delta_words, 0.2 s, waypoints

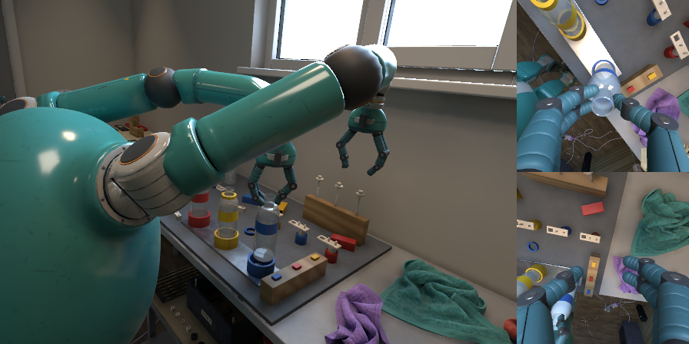R 274 203 750, 0 100 0, 82 0 -57, 51, tips 0 -34 145, 12 34 147, -12 33 146. L 48 277 668, -3 99 12, 100 2 6, 18, tips 0 20 145, 12 -13 146, -12 -18 146. Base. Camera 510, 2 31 95, 100 -8 0

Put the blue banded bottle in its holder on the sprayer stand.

R right 0 open 1t500499500i500500500m500500500 L left 2 down 3 away 1 tipaway 0 close 15t500492497i500506498m500505498 B500500500
